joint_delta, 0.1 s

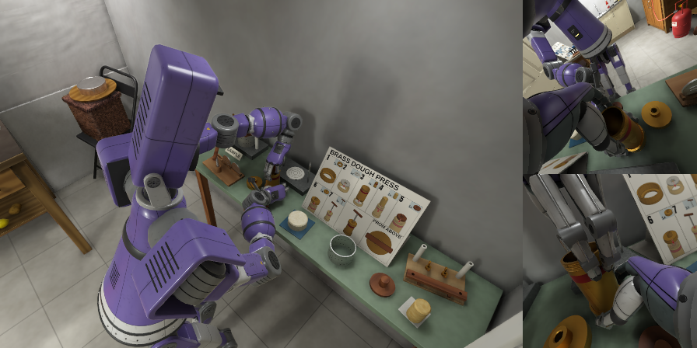R joints 52 -4 -72 69 -20 -49 131, 515 213 868, 32 71 -63, 91 -41 0, 64, tips 15 6 125, 24 85 125, 7 85 125, -10 43 55. L joints 97 19 -99 28 118 -108 -144, 517 216 965, -1 0 -100, 90 44 0, 72, tips 15 -3 125, 23 -90 126, 6 -90 126, -10 -40 65. Torso joints 500. Base. Camera -5 -516 1854, 38 60 -71, 84 -54 -1

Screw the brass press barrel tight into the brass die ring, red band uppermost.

R501501501502501498499485t501539493i498480498m499481496r500500500 L507616508653592637750501t499501500i500500500m500500500r500500501 T499 B500500500
